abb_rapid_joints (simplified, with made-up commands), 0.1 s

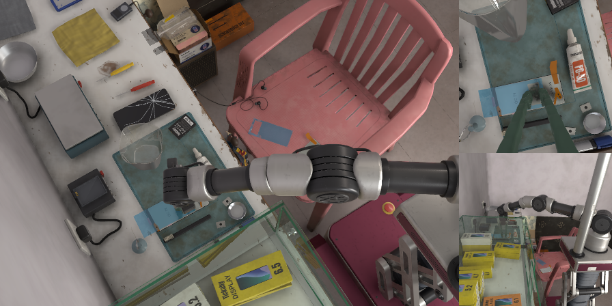R joints -56 81 -1 36 -8 59 63, 482 592 936, 15 -1 -99, -5 -100 1, 15. Torso joints 372. Camera 45 680 2442, 31 -16 -94, -52 -85 -2
MoveAbsJ [-56.2,80.5,-1.1,36.3,-8.2,58.9,62.6], v10, fine, tool0;
g_MoveTo 14.8;
Set_torso [372.1];

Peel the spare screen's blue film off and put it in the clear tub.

MoveAbsJ [-56.6,82.7,-1.4,34.1,-8.4,59.1,63.2], v100, fine, tool0;
g_MoveTo 16.2;
